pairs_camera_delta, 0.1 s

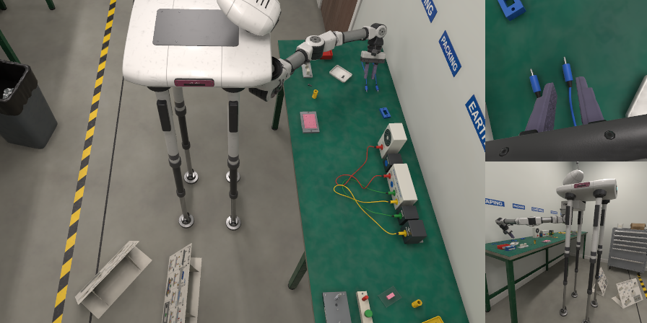R 644 -434 2045, -5 90 43, -100 -7 2, 26. Base. Camera 2375, 3 -51 -86

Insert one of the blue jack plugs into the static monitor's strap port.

position x=-3 y=+25 z=+11 rotation rx=+0.0 ry=+0.1 rz=+0.0 | base forward=+0 left=+0 turn_left=+0.0
